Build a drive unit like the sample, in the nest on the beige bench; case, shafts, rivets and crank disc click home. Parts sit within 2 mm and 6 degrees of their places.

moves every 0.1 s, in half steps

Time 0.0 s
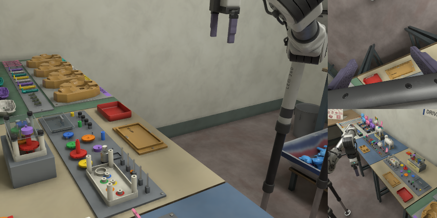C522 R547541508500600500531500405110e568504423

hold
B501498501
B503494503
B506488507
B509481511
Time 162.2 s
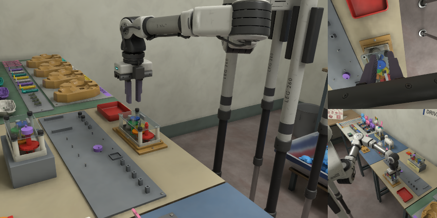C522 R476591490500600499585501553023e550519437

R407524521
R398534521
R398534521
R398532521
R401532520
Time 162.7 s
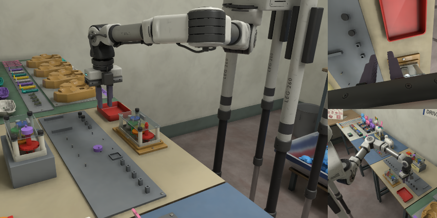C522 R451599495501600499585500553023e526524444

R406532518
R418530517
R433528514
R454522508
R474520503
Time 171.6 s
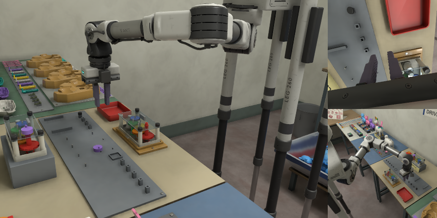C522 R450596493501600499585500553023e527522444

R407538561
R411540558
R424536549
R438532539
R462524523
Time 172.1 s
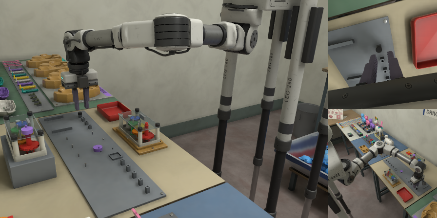C522 R431605505501600499585500553023e506530456

R481520511
R494510504
hold
R500500500
hold
hold
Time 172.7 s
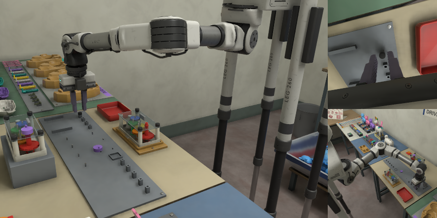C522 R430607506501600499585500553023e504531458

R500508500
R500514500
R500516500
R500514500
R500508500
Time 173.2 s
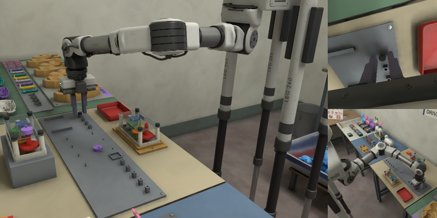C522 R430610506501600499585500553023e504533458

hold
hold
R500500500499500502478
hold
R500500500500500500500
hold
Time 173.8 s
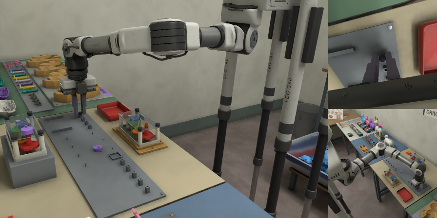C522 R430610506500600498585501553013e504533458

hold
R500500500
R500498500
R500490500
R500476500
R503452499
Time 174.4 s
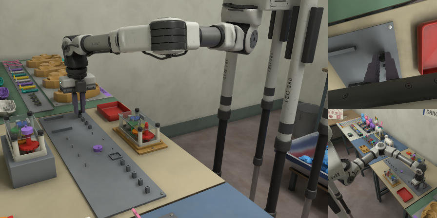C522 R430608506500600499585500553013e504532458

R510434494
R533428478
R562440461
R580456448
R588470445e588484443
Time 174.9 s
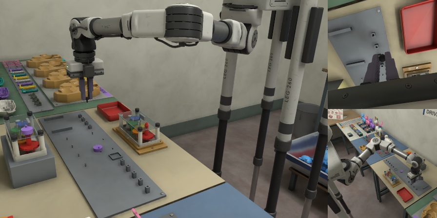C522 R440593499500600499585501553013e515523451

R590482444e590488449
R590490444
R588496445
R580502451
R565510459
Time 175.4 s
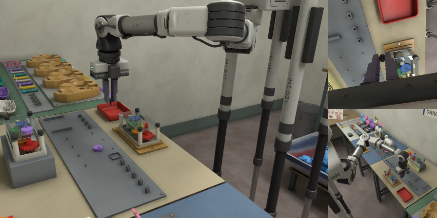C522 R462590486500600499585501553013e539520440

R549518469
R529520481
R513518493
R503512499
hold
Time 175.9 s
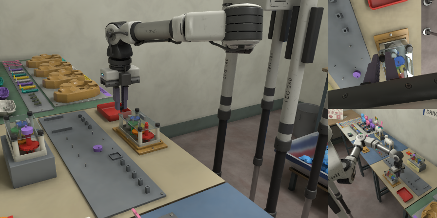C522 R469594482500600499585500553013e546522437

hold
hold
R498502499
R498506499
R499510502
R499512502
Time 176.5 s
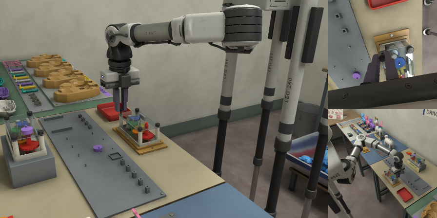C522 R469596482500600499585500553013e546522437

R500516500
R501518498
R500516500
R500516500
R500520500
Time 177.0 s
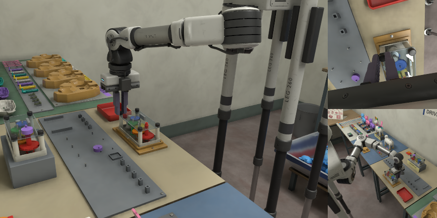C522 R469598482500600499585501553013e545523437

R500526500
R500532500
R500536500
hold
hold
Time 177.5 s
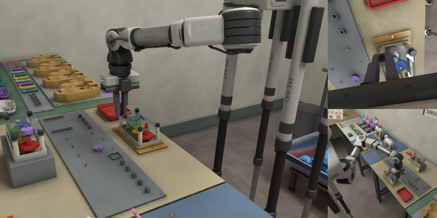C522 R469599482500600499585501553013e545524437

R501526498
R501516498
R500508500
R500502500
R500500500
hold
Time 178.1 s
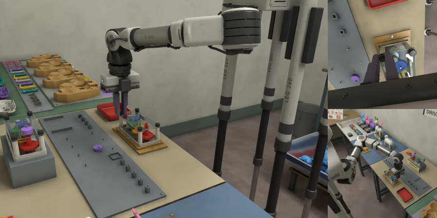C522 R469599482500600499585501553013e545524437

hold
R500500500500500500524
hold
hold
hold
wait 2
